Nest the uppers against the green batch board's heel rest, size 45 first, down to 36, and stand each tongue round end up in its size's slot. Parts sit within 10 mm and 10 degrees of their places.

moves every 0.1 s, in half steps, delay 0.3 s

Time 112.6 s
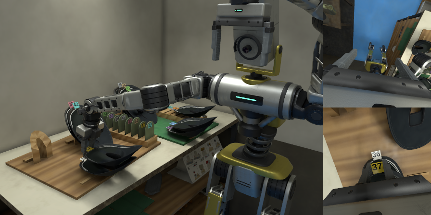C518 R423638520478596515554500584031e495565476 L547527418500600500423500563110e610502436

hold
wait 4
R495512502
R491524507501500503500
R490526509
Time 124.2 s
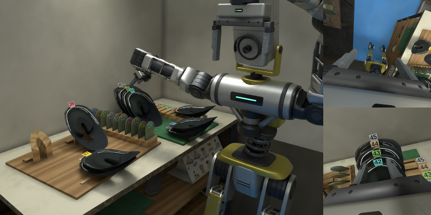C518 R462599661443568546563500578052e479547566 L547527418500600500423500563110e610502436

R522536484
R531552474499500497500
R538564468
R544574465499498497500
R547580462
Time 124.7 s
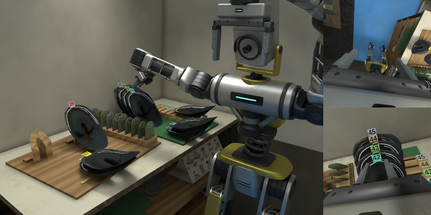C518 R464603659443568546563500578040e479547566 L547527418500600500423500563110e610502436

R545582461497500497500
R541582466
R527576479499500497500
R509566493
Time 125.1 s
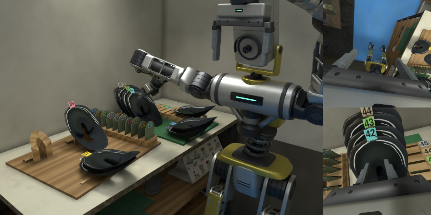C518 R474620651444569545563500578040e479549567 L547527418500600500423500563110e610502436

R497548503
R491530505
R491514507498500499500
R490504509
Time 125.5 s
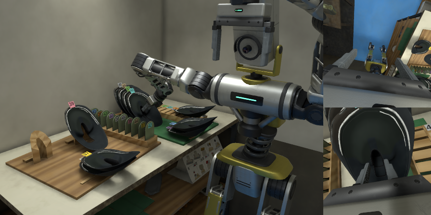C518 R479634647445570545563499578040e480554571 L547527418500600500423500563110e610502436

R490498509
R489494510
R486492511
R488494508
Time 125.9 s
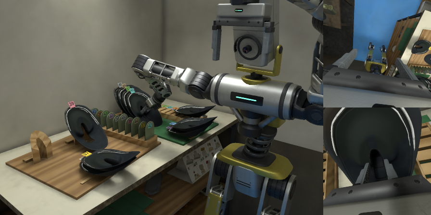C518 R477638649445571544562500578040e480556573 L547527418500600500423500563110e610502436

R487494510
R484492511
R484492511501500503500
R491496507
